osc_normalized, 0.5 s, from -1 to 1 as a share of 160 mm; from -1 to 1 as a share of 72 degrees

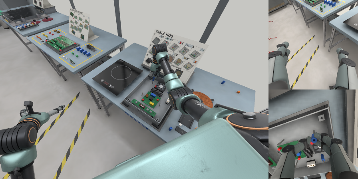R 598 -382 952, 0 0 -100, 26 -97 0, 5, tips 0 -12 145, 12 10 146, -12 11 146. L 509 294 1067, 80 13 -59, -2 -97 -24, 126, tips 0 75 145, 12 -74 147, -12 -74 147. Base. Head -22 52. Camera 123 -28 1537, 57 -23 -79, -37 -93 0

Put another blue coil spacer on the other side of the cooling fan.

[0.008, -0.006, -0.041, 0.004, -0.040, 0.001, 1.00, 0.000, 0.000, 0.000, 0.000, 0.000, 0.000, 0.000, 0.000, 0.000, 0.000, 0.000, 0.000, 0.000, 0.000, 0.000, -1.00, 0.000, 0.000, 0.000, 0.000, 0.000, 0.000, 0.000, 0.000, 0.000, 0.000, 0.000, 0.000, 0.000, 0.000]
